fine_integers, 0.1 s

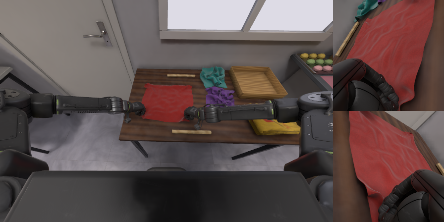R 442 -128 771, 3 2 -100, 76 65 4, 0, tips 13 35 102, 17 43 104, 3 43 104, -11 41 102, -23 43 92. L 471 154 771, 3 -2 -100, -65 76 -3, 0, tips 13 -35 102, 18 -43 104, 3 -43 104, -11 -41 103, -23 -43 92. Base. Head 0 58. Camera 122 0 1368, 53 0 -85, 0 -100 0
44206,-12778,77114,13023,28348,487,0,1270,3472,10197,1724,4279,10381,314,4338,10367,-1082,4125,10185,-2305,4281,9200,47124,15443,77114,-10857,29278,-370,0,1342,-3542,10161,1760,-4310,10393,343,-4348,10403,-1091,-4115,10258,-2293,-4271,9192,0,0,0,17,10109

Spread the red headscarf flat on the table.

44320,-12736,76984,13030,28350,480,0,1270,3172,10297,1714,4171,10392,314,4438,10467,-1079,3979,10195,-2302,4152,9198,47209,15353,76861,-10855,29282,-368,0,1342,-3242,10261,1771,-4151,10400,355,-4224,10353,-1092,-3961,10259,-2283,-4206,9188,5,10,0,30,10097
